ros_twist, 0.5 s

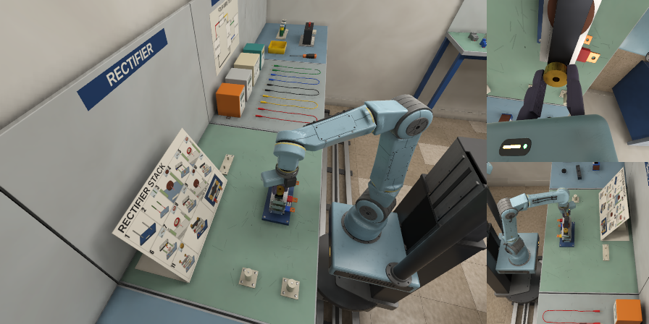R 416 129 1034, 0 0 -100, -88 -47 1, 28. Base. Camera 414 634 1684, 18 -66 -73, -97 -24 -3

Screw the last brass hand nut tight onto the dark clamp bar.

twist: {linear: {x: 0.000, y: 0.023, z: 0.000}, angular: {x: 0.00, y: 0.00, z: -1.78}}
gripper: {position: 0.000}
cmd_vel: {linear: {x: 0.000, y: 0.000}, angular: {z: 0.000}}
